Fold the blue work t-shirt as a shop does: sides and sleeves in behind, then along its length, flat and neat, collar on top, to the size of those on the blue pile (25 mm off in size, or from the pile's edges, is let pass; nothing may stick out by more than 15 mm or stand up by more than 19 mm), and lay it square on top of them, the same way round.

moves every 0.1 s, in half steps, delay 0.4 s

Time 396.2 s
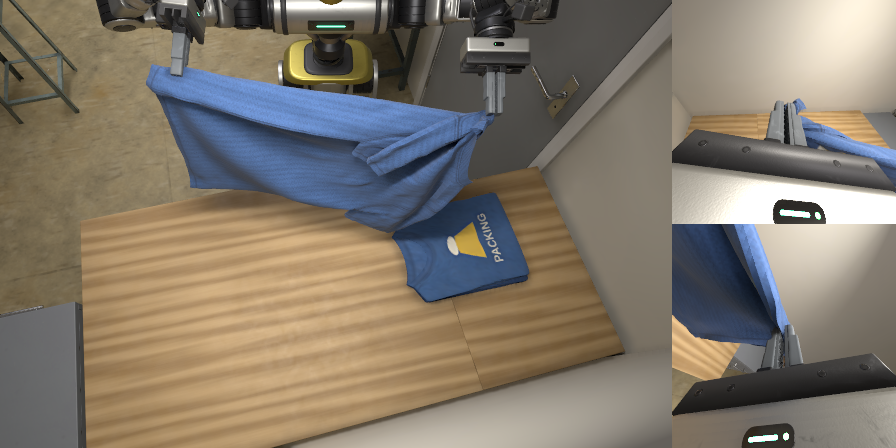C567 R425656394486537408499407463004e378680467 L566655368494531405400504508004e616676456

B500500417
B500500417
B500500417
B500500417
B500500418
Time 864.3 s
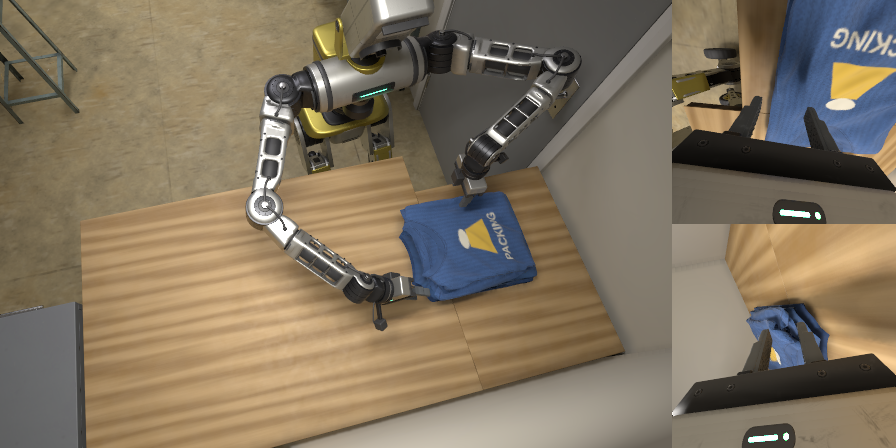C567 R564780319582558506443582496039e462732357 L595775390501600494514494401057e643707445

R495498498500500500505 L532494477498526496495
R495498498 L534494474497528497500e502498505
R492498497500500500506 L536494471497528497495e502498504
R490500498 L537494471498530496500e499498498
R490500498500500500507 L538496468498532496495
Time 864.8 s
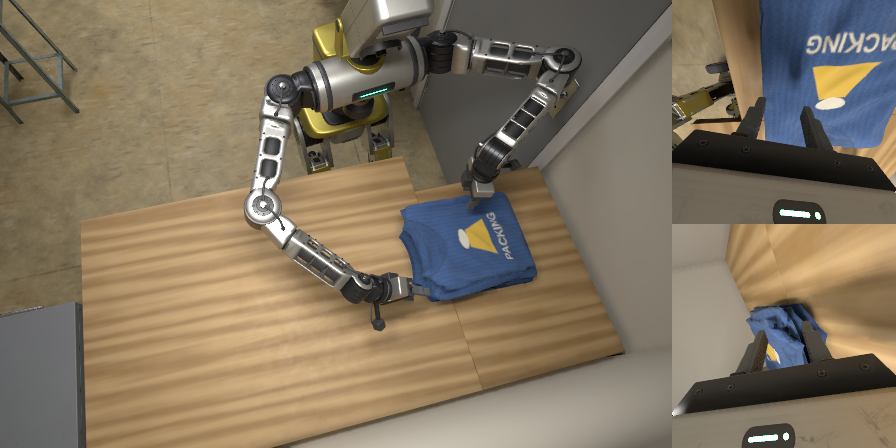C567 R563780318582558505442582496048e461732358 L601773386502600493497493400049e644707447

R492498497 L539496465498534495500
R492498497500500500507 L539498465498534495496
R492498497 L539498464498534495500
R490498498500500500506 L538498462498536495496
R490498498 L537500460498536495500
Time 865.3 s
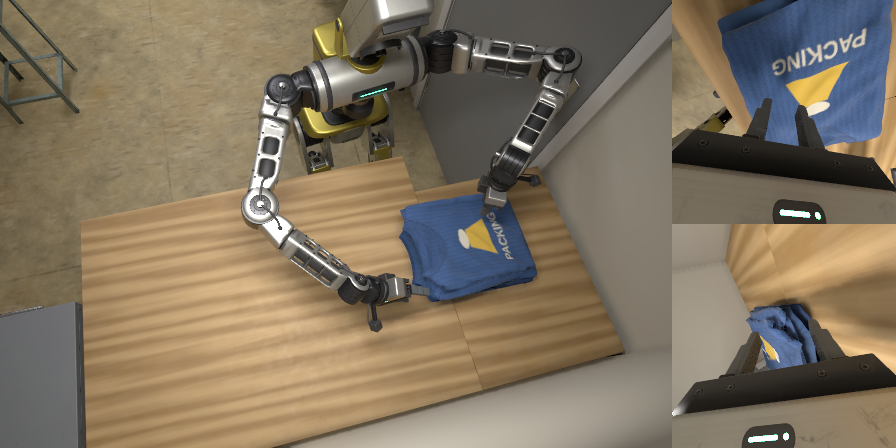C567 R560779318582558505443582496066e460731358 L611772378502600491470492405034e644707447

R490500498500500500507 L536502458498536495497
R492500497 L536504458498534495500
R492498497500500500506 L536508458498534495497
R492498497 L534510459498534495500
R490498498500500500506 L533510460498532495500
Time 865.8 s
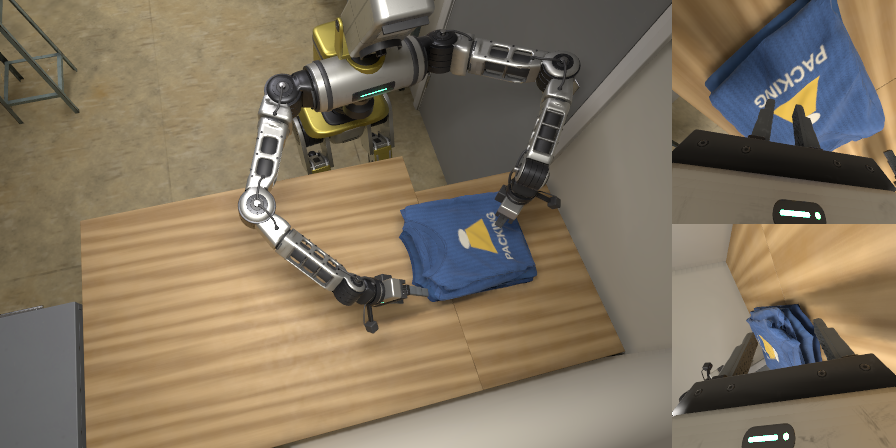C567 R558779317582558505443582496079e458731358 L622771368503599488440493421026e643708443

R492498497 L531510460499530494500
R492498497500500500504 L529512461500528496496
R493500499 L525514463498526496500
R493498499500500500505 L524514465498526495500
R495498498 L521510467498524495500
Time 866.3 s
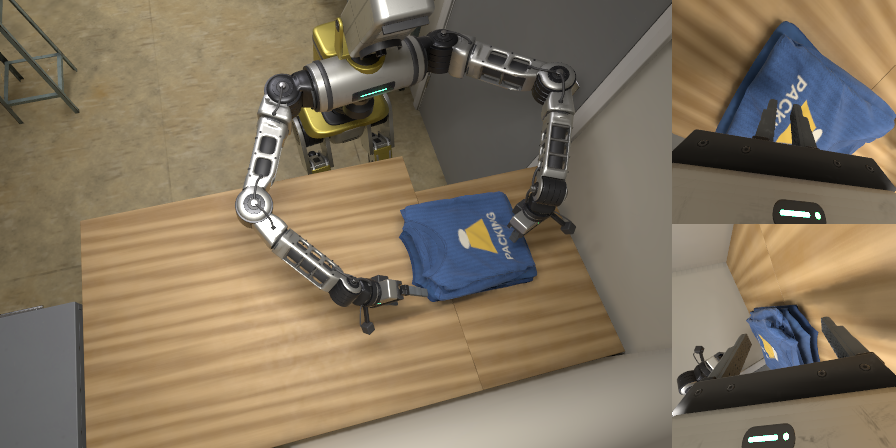C567 R556778316582558505443582496098e457731358 L632774357504599485417495444020e640711436

R495498498500500500503 L519510470498520496500
R495500498 L518512472498518496500
R496500500 L515510478498516496497
R497500499 L508506488
hold
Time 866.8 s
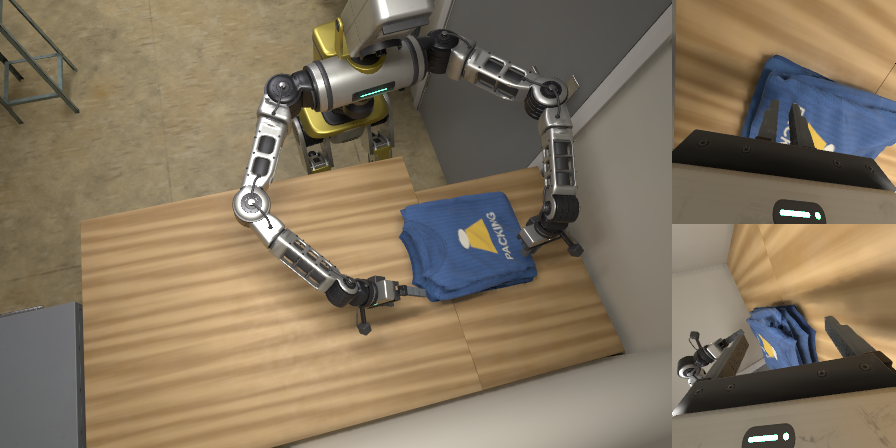C567 R554778316582558505443582496107e455731359 L639777347504599484406498466016e635715428

L500500500500500500500
hold
hold
hold
L500506500
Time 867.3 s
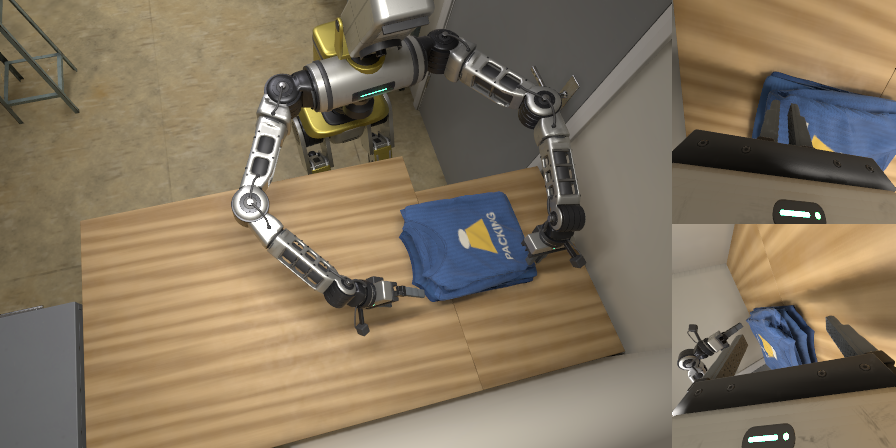C567 R553778315582558505442582496110e455731359 L642779342504598483403500477013e632717423

L500512500
L500520500
L500522500
L498524501
L498526501
L498526501
L500524500
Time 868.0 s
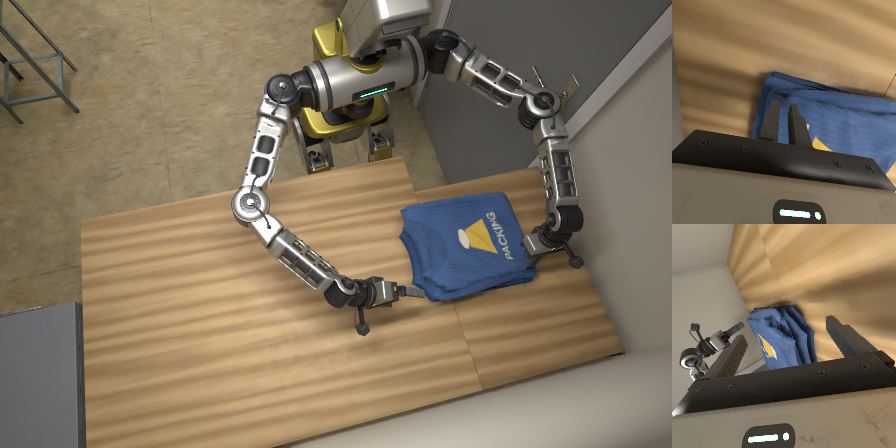C567 R553778315582558505442582496110e455731359 L642781342504598483403500476013e632718423

L500518500
L500516500
hold
hold
hold
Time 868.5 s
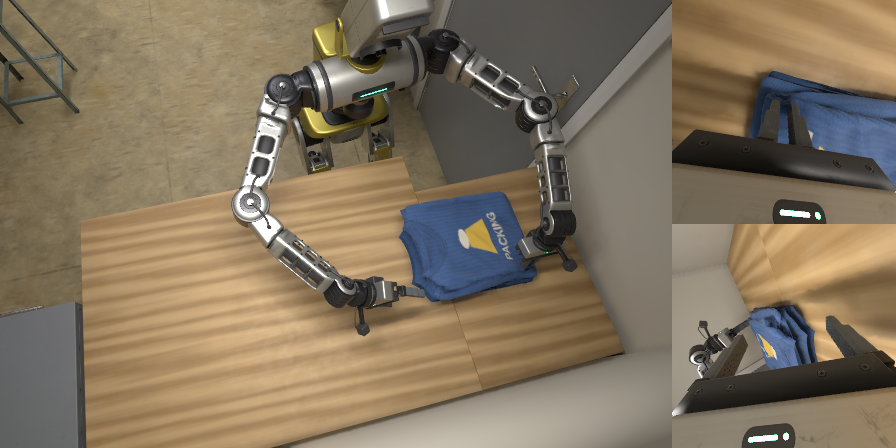C567 R553778315582558505442582496110e455731359 L641788343504598483403500476013e632722423

L500504500
L500506500
L500506500
L500506500
L497508499502500499511
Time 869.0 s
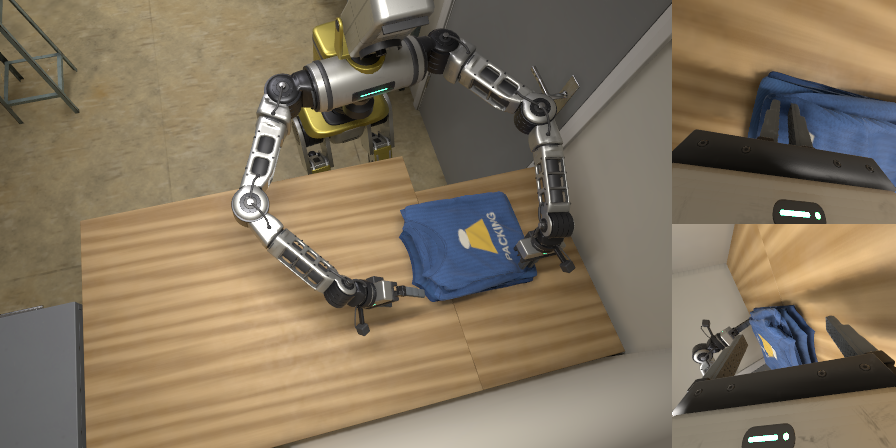C567 R553778315582558505442582496110e455731359 L641790342504598483403500476013e631723422

L493508499
L489508496500500500522
L487508495
L485510496501500502533
L484508494
L487510495501500502512
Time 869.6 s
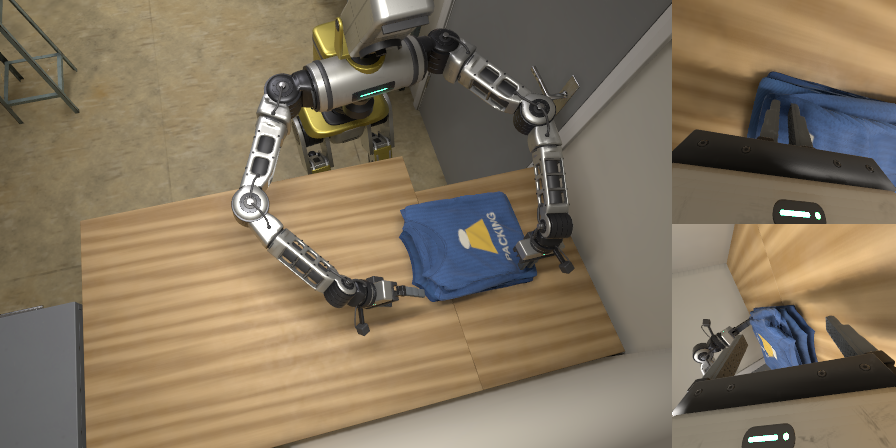C567 R553778315582558505443582496110e455731359 L641790342505598483403501476013e631723422

L485510496
L485510496500502500512
L482510495
L482510495500500500511
L482510493501500502500
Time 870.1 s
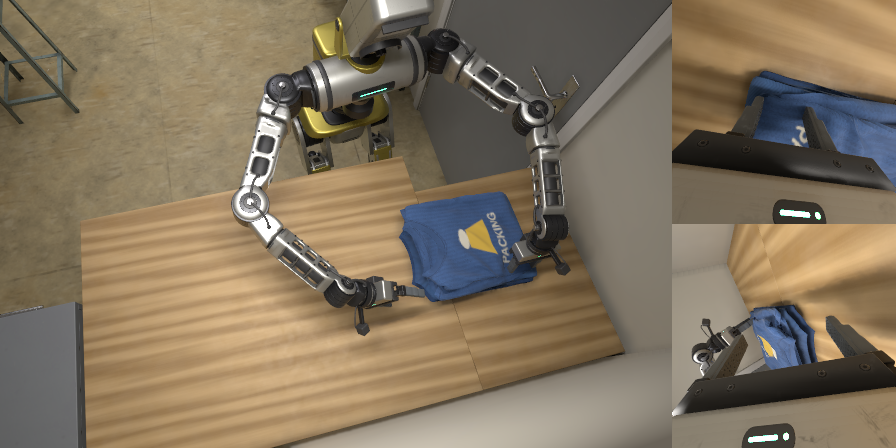C567 R553778315582558505443582496110e455731359 L638790341505598483403500476056e630723421

L482510495501500502512
L482510495
L482510495500502500511
L482510493
L482508493502502499512
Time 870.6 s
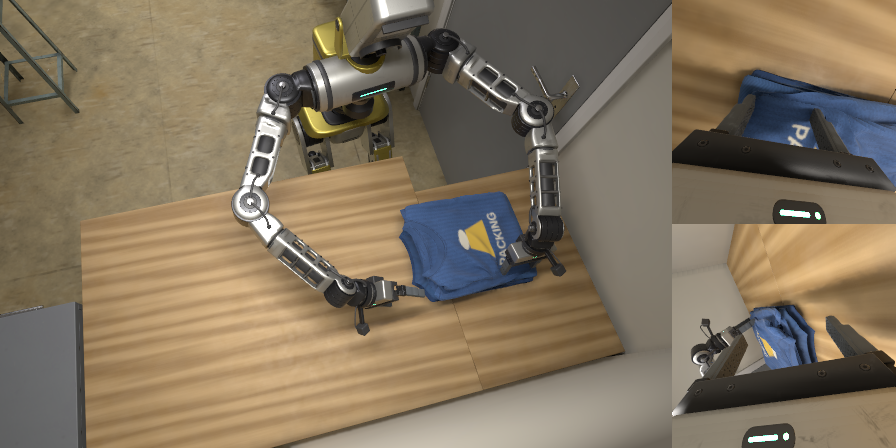C567 R553778315582558505443582496110e455731359 L635790340504598483403500476088e629723420

L482510495502500499500
L485510496
hold
hold
hold
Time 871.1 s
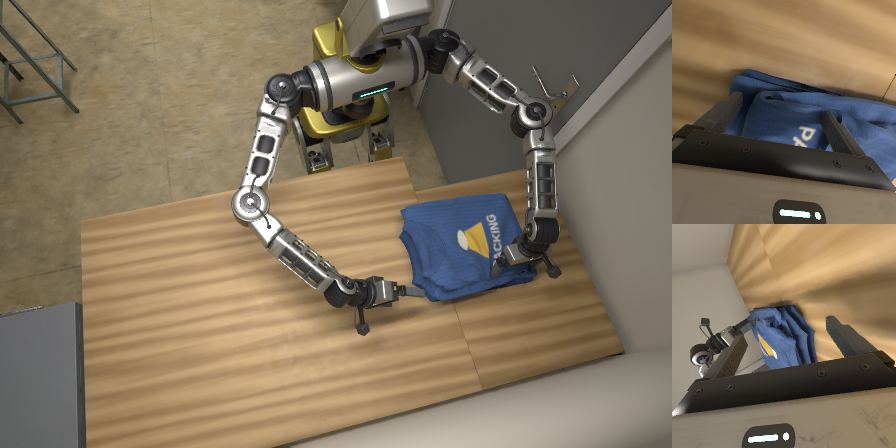C567 R553778315582558505442582496110e455731359 L632791339504598483403500476110e628723419

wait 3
L500510500
L504510500
L507510501
L512508501
L514508503
L517510504
